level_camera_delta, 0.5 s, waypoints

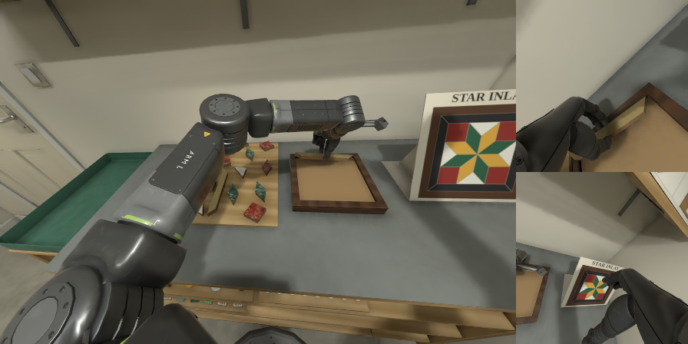R 407 63 278, 0 100 0, 58 0 81, 96, tips 15 -12 123, 21 106 124, 4 106 125, -13 107 122, -28 104 102. L 215 394 521, -10 100 1, -11 0 -99, 16, tips 15 -31 124, 24 -62 125, 6 -62 125, -10 -43 56, -22 -41 51. Base. Head 36 35. Camera 1290, -6 66 75, 100 8 0

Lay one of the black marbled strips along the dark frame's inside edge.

R500500500 L507505502500499495485t501481493i499508498m499511495r500500500l501500501 B500500500
